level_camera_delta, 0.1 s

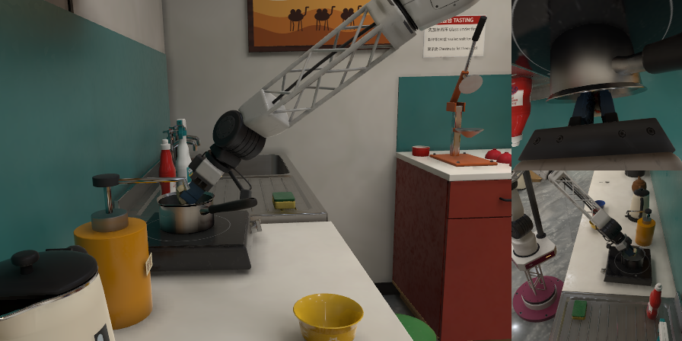R -162 253 1010, -65 76 6, -10 0 -100, 14. Camera 392, 0 19 98, 100 3 0

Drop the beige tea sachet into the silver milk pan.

R500500500500500500538
